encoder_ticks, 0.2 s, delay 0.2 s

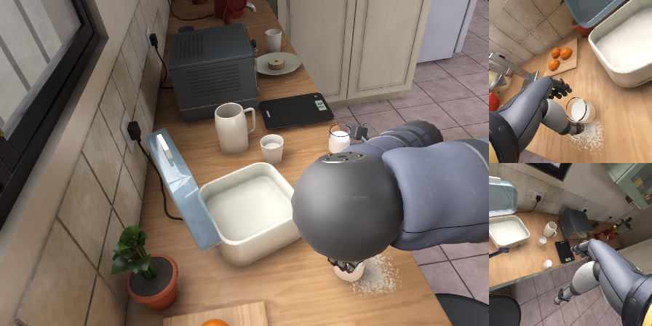R joints 137 25 -81 111 -76 99 -92, 373 -25 1390, 0 0 -100, 100 0 0, 96, tips 15 -12 123, 21 106 124, 4 106 125, -13 107 122, -28 104 102. L joints 96 48 -125 138 60 -103 165, 356 269 989, 0 0 -100, -32 -95 0, 73, tips 15 -4 124, 21 -92 125, 4 -91 125, -12 -92 122, -28 -94 107. Torso joints 798. Camera 230 655 1548, 52 -54 -66, -78 -61 -11
3612,2329,1124,3313,1181,3170,1004,96,15,-12,123,21,106,124,4,106,125,-13,107,122,-28,104,102,3141,2590,629,3613,2729,879,3922,73,15,-4,124,21,-92,125,4,-91,125,-12,-92,122,-28,-94,107,798

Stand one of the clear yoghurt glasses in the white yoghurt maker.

3611,2329,1123,3316,1180,3169,1007,96,15,-12,123,21,106,124,4,106,125,-13,107,122,-28,104,102,3057,2578,620,3571,2652,896,3936,75,15,-2,124,21,-92,125,4,-92,125,-12,-93,122,-28,-95,108,799
